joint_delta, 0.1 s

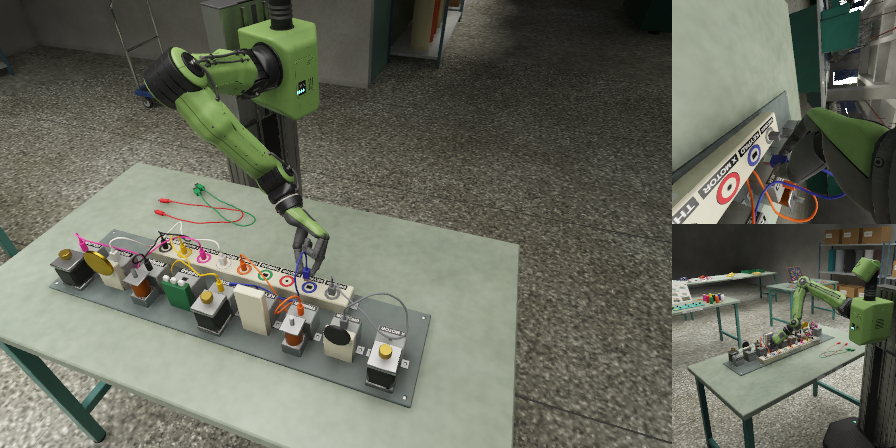R joints -46 125 125 -48 74, 493 -396 101, 32 -62 -72, 86 50 -5, 4, tips 15 34 125, 16 59 126, 7 45 62, -10 43 56. Torso joints 635. Base. Camera 964 -837 796, -49 57 -66, 76 65 -1

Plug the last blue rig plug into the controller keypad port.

R462550502442595496t501513496i502487496m500500500r500499501 B500500500
